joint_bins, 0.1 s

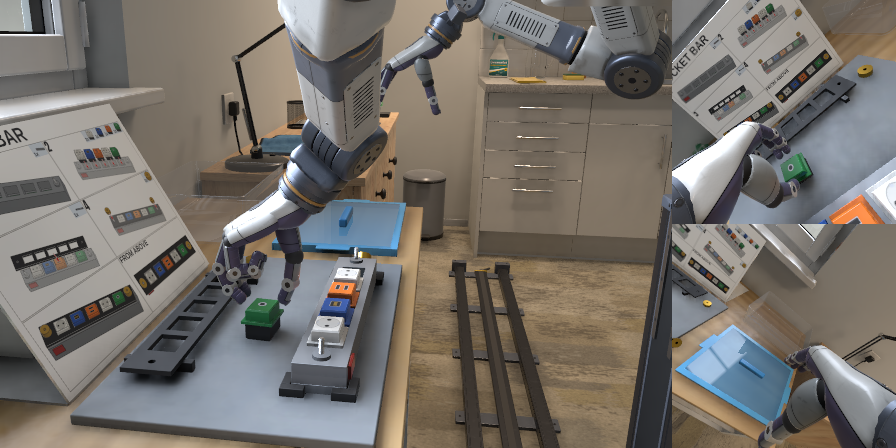R joints -35 23 39 136 46 -75 -8, 309 -410 236, 0 0 -100, 100 0 0, 96, tips 15 -12 123, 21 106 124, 4 106 125, -13 107 122, -28 104 102. L joints 63 36 -119 104 8 -58 104, 459 127 69, 0 0 -100, -99 11 0, 38, tips 15 -21 124, 24 -74 125, 6 -74 125, -10 -40 66, -21 -39 59. Torso joints 847. Base. Camera 275 823 368, 13 -95 -28, -99 -14 0

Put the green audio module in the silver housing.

128 128 128 128 128 128 128 255 128 128 128 128 128 128 128 128 128 128 128 128 128 128 128 127 126 127 125 127 129 130 107 128 128 128 128 128 128 128 128 128 128 128 128 128 128 128 128 128 128 128
